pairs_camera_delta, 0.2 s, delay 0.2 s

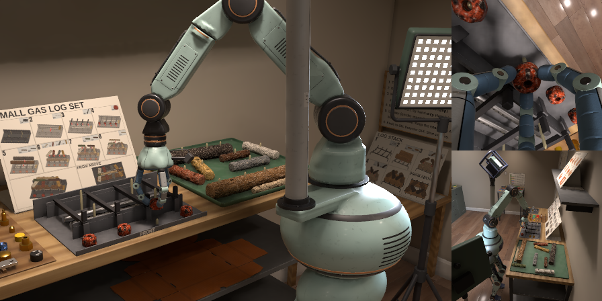R -188 133 1446, -1 98 18, -49 15 -86, 29, tips 0 -22 146, 20 11 146, -19 11 146. Base. Camera 636, 3 -95 -30

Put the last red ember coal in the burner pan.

position x=-1 y=+19 z=+6 rotation rx=-0.2 ry=+0.2 rz=+0.2 grip=-15 thumb thumb_x=+0 thumb_y=+7 thumb_z=-3 index index_x=-11 index_y=-5 index_z=-4 middle middle_x=+10 middle_y=-5 middle_z=-4
